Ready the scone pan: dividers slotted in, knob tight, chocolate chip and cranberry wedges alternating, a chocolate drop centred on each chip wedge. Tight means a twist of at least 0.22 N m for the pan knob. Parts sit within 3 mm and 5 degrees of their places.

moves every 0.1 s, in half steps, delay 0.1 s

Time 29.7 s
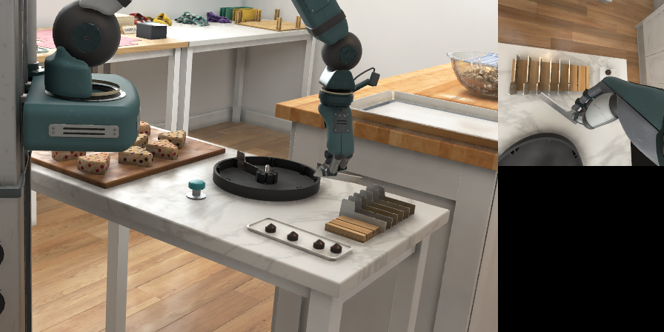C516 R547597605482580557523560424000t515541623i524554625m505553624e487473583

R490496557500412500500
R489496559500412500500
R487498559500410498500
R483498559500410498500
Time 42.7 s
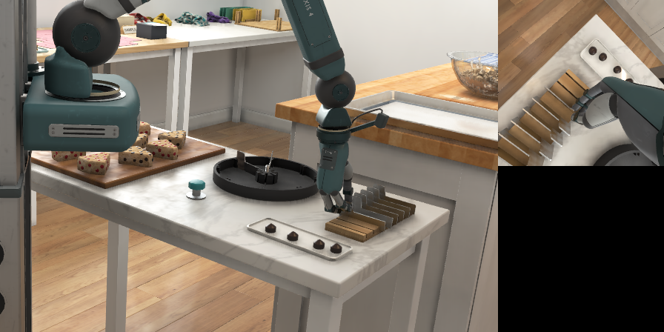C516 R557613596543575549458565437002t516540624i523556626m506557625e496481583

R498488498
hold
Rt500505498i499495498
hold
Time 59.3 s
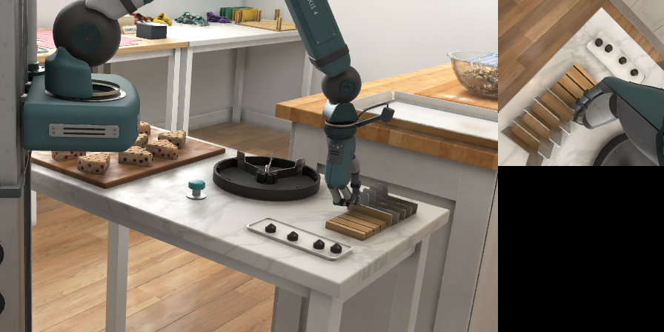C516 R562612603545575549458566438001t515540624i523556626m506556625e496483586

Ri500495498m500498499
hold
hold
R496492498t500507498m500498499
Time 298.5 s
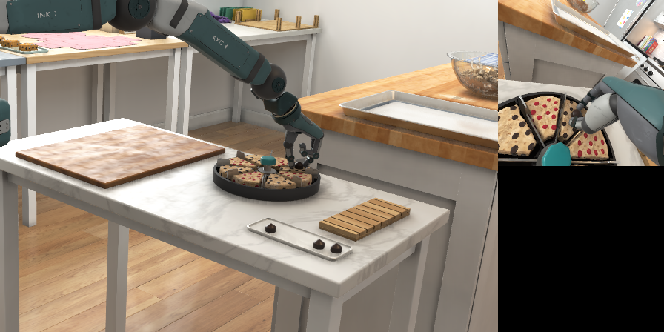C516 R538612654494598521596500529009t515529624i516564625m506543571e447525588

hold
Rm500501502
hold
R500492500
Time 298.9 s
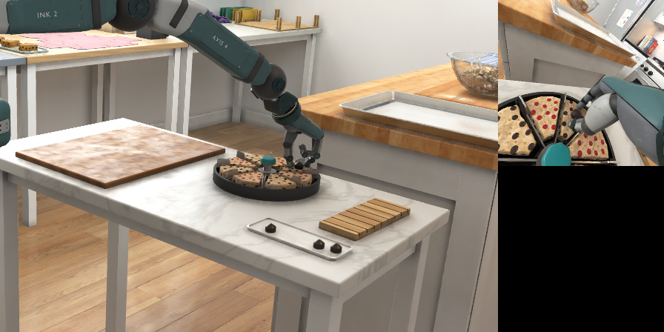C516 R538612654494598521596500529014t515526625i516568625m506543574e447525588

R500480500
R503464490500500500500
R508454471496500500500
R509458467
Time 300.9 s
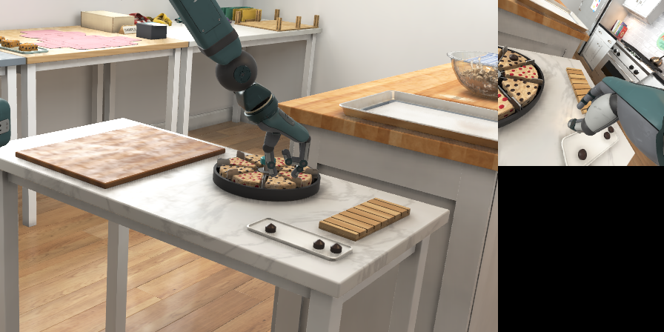C516 R524600593499599517600500507014t515526625i516568625m506544574e440484563

R476506400496514502500
R480518418498512502500
R488538443498508500500
R494556467498504500500
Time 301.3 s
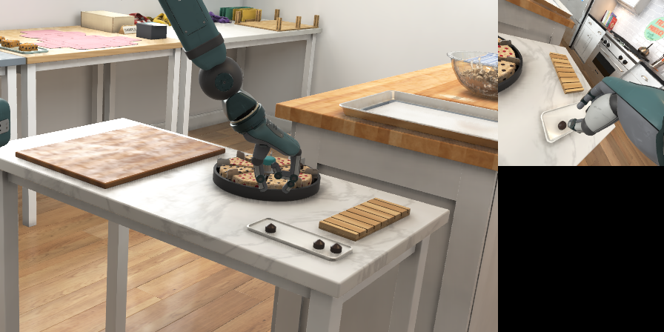C516 R519602574500599515600500498014t515526625i516568625m506544574e438480554

R497552486
R500528496
R500506498
hold
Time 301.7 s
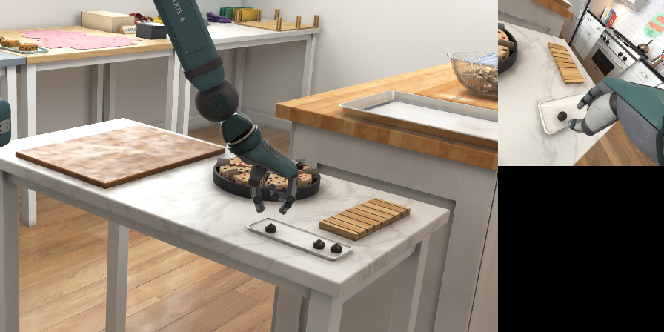C516 R519610572501599515600500497014t515526625i516568625m506544574e442484553

hold
R501516512500496500500
R502530524498492500500
R502538524498492500500
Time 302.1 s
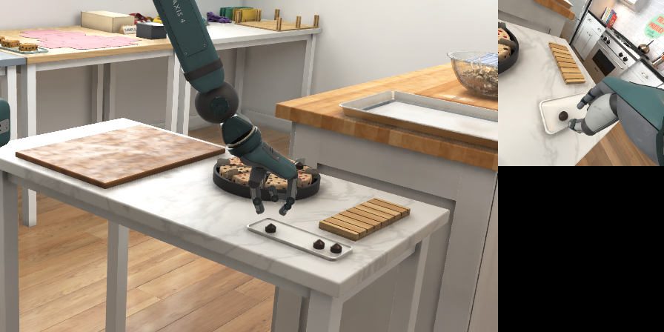C516 R519612573500599514600500499014t515526625i516568625m506544574e443485554

R503536516498494500500
R501532508
R500528504
R498516500
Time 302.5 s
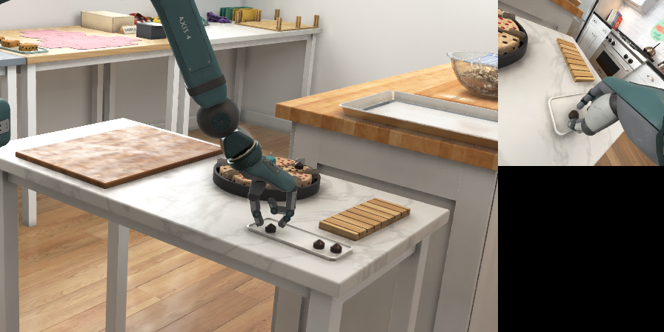C516 R519619576500599513600500502014t515526625i516568625m506544574e447491556

hold
R500500500
hold
Rt500506500i500495500
Ri500490501
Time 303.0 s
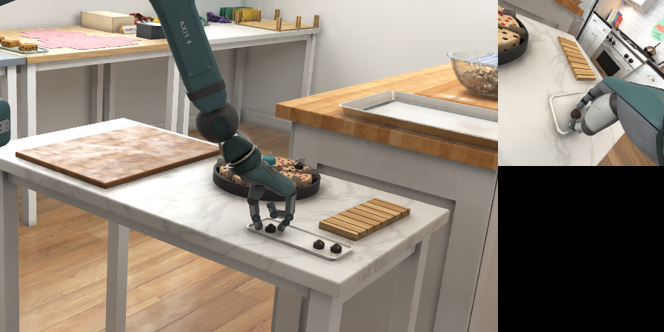C516 R519620576500599513600500502015t515526625i516568625m506544574e447492556

Rt500506500i500490501
Rt500505500i500494500
Rt500504499i500496498m500500499
Rt501506498i501496498m500500497
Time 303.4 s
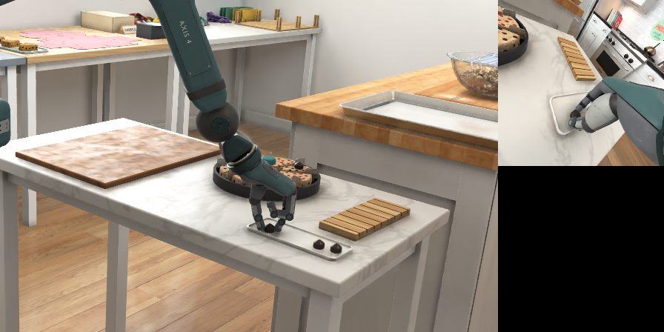C516 R519620576500599513600500502008t515530625i515561627m506544574e447492556

R500500500
R500494500t500505499m500500497
R500480500m500500497
R500452502
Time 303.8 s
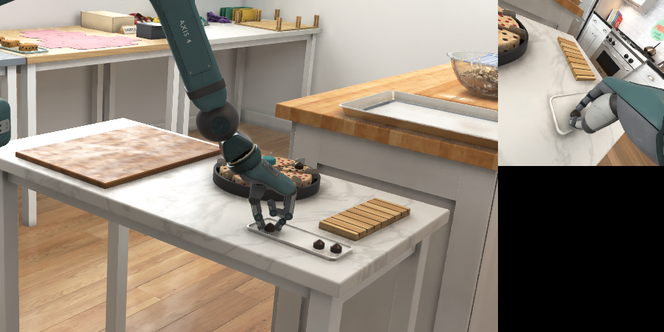C516 R519619576500599513600500502007t515530625i516562626m506544571e447492556

R499430510500498500500
R498428532500494500500
R496442556500490500500
R495464586500484502500
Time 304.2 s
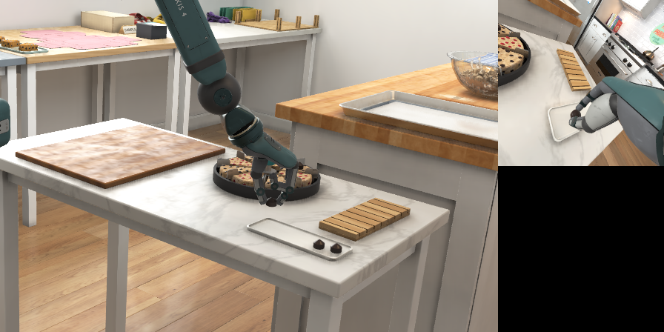C516 R519607580500599513600500505007t515530625i516562626m506544569e441484556

R496478610500480502500
R495488624500478500500
R492492632502478500500
R492494634502478500500
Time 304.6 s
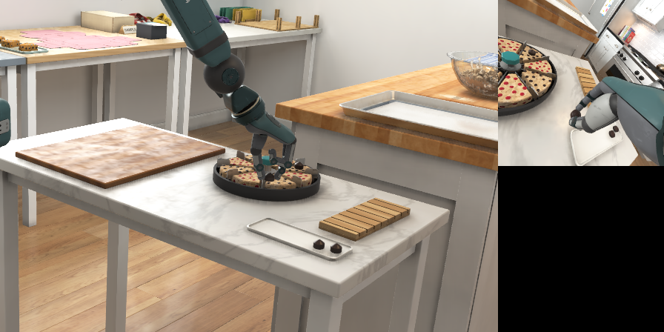C516 R518602602497599513598500519007t515530625i516562626m506544569e438483564

R492492636500478500500
R492492634500478500500
R490492634502480498500
R490494634502482498500
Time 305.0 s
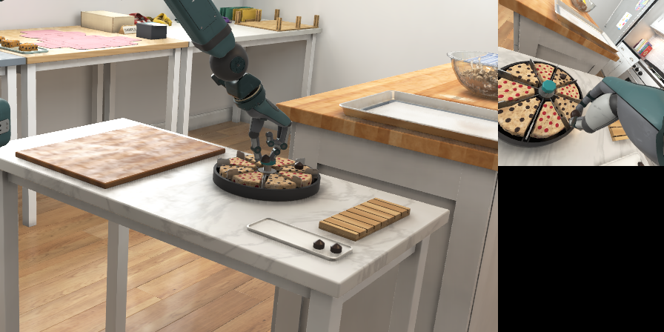C516 R517601629495599512594501534007t515530625i516562626m506544569e437488576

R490494634502482500500
R492496628500482500500
R493500620500484500500
R493514598502488500500
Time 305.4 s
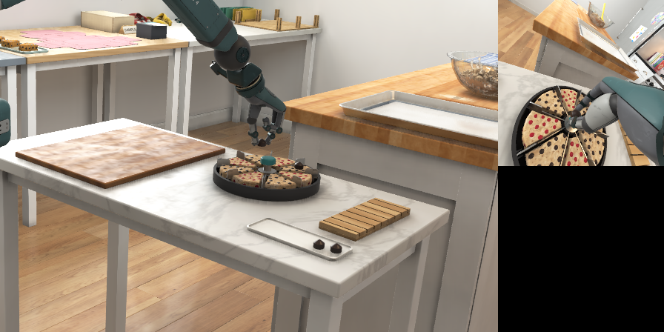C516 R515600655493599511589501546007t515530625i516562626m506544569e437497587

R495524572502492498500
R497518540
R497506516
hold
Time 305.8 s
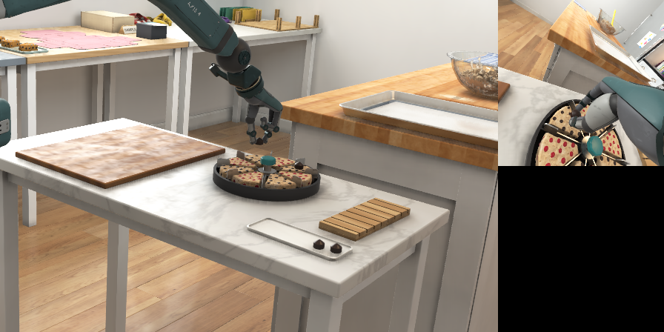C516 R515603668493599512586500550007t515530625i516562626m506544569e437507594

hold
R500522500500500500500
R500544500
R498550500
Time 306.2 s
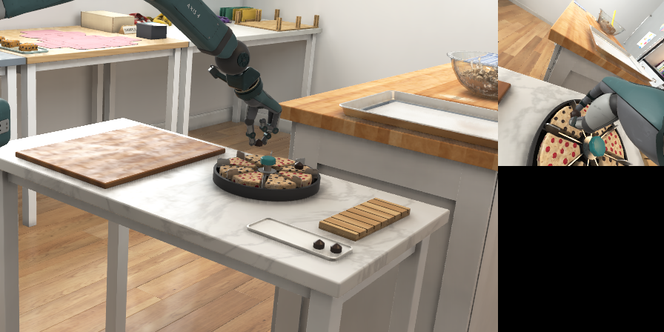C516 R514606668493599512586500550007t515530625i516562626m506544569e437508595

R500536500
R500520498
Rt501505499m500500499
R500502500t501506498i501494498
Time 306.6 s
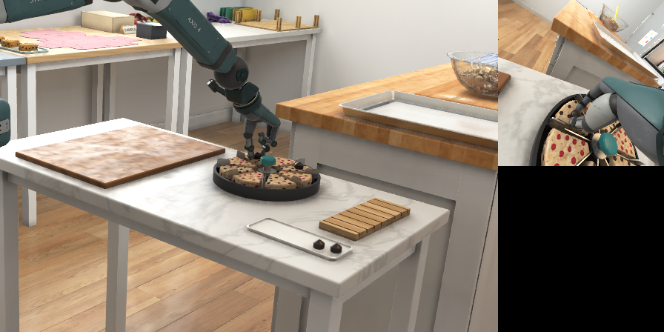C516 R514612668493599512586500550007t515530625i516562626m506544569e438513596

hold
hold
hold
Rt500505499i500495499
Rt500502499i500499499m500500502
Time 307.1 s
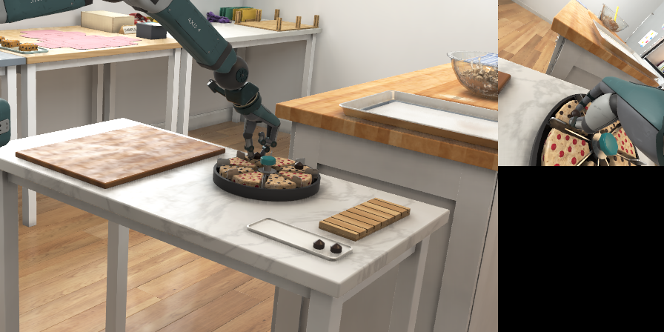C516 R514612668493599512586500550007t515531624i516562626m507544569e438513596

Rt500498500i500504500
Rt500496500i500505500
Rt500496500i499505500m500500502
Rm500500502
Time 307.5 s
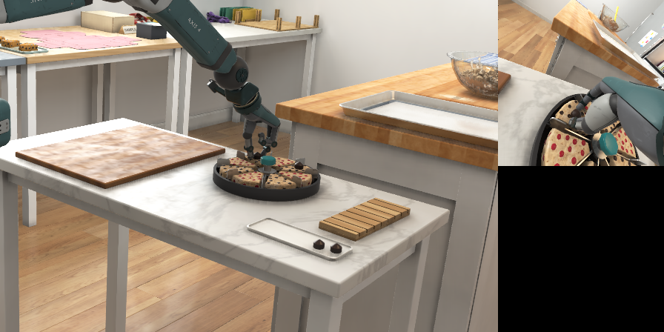C516 R514612668493599512586500550010t515529624i516564625m507544570e438513596

Rm500500502
Rm500500502
R500494500
R500480500m500500502
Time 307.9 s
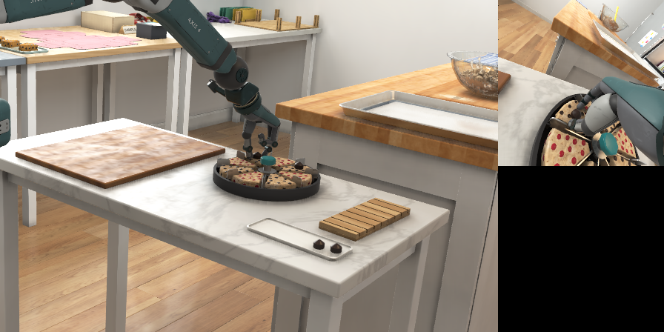C516 R514612668493599512586500550014t515526624i515567625m507544573e438513596

R505466492
R512454479498500498500
R514458473496500498500
R509476483
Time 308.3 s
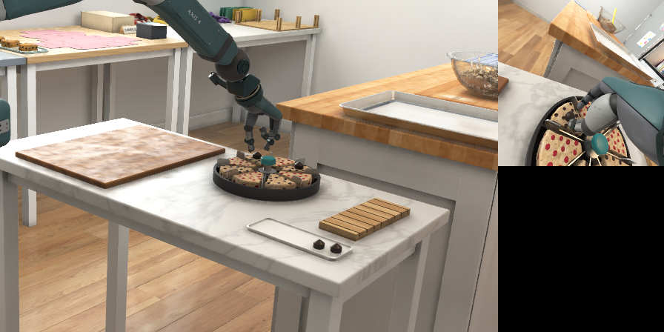C516 R515607666494599511586500550015t515526624i515568625m507544574e438509594

hold
hold
R500500500
R492498497496492496500t500505500i500495500
